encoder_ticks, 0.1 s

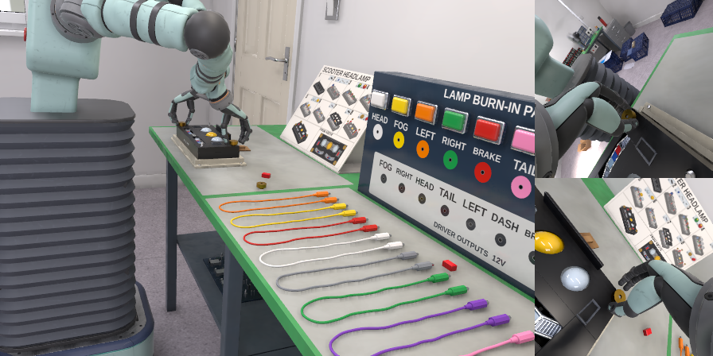R joints 71 66 -88 126 49 -72 107, 443 -175 68, 0 0 -100, 99 17 0, 34, tips 12 16 104, 18 62 105, 3 62 105. L joints 112 21 -129 91 -52 77 10, 349 75 66, -4 -1 -100, 95 -31 -3, 16, tips 15 -24 104, 17 -52 105, 3 -53 104. Torso joints 245. Base. Camera 15 -1381 381, 39 87 -31, 92 -39 7
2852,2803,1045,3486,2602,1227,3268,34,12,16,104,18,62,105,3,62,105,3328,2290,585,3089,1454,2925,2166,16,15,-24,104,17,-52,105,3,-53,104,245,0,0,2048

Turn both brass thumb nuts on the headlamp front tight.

2851,2804,1045,3487,2601,1228,3268,33,13,16,104,18,62,105,3,63,105,3342,2262,583,3090,1417,2945,2117,0,12,-50,93,16,-33,96,3,-45,101,245,0,0,2048
